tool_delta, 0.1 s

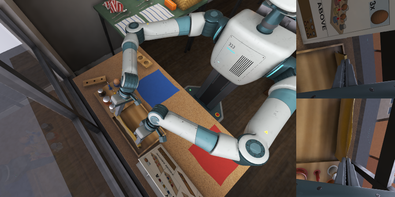R -183 760 260, -37 88 -30, -69 -48 -54, 2. L -56 763 101, -37 88 -29, -69 -47 -55, 2. Base. Camera 892, 0 91 42, 100 1 0

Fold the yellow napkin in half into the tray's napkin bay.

R499484504501500500501 L500483503500500500501 B500500500
